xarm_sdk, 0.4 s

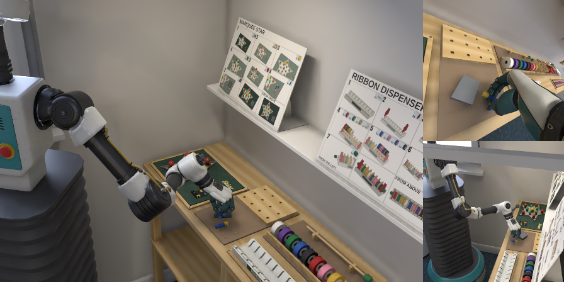R 285 -570 60, -1 -1 -100, 4 -100 1, 9, tips 15 34 124, 24 59 125, 7 58 125, -10 42 56, -22 42 51. Base. Camera -1136 -769 1160, 86 15 -49, 17 -98 1
arm.set_servo_cartesian([284.6, -570.2, 59.5, 179.6, 0.6, 2.3])
arm.set_gripper_position(84)
arm.move_thumb(15.3, 33.8, 124.0)
arm.move_index(24.0, 58.6, 125.3)
arm.move_middle(6.6, 58.1, 125.4)
arm.move_ring(-10.5, 42.5, 55.7)
arm.move_little(-22.1, 42.3, 50.9)
base.move(0.0, 0.0, 0.0)

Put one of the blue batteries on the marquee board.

arm.set_servo_cartesian([336.1, -534.4, 58.5, 180.0, 0.2, 45.5])
arm.set_gripper_position(0)
arm.move_thumb(15.9, 42.0, 122.1)
arm.move_index(22.7, 55.4, 124.3)
arm.move_middle(6.1, 53.2, 123.4)
arm.move_ring(-10.7, 42.7, 55.5)
arm.move_little(-21.7, 42.3, 50.7)
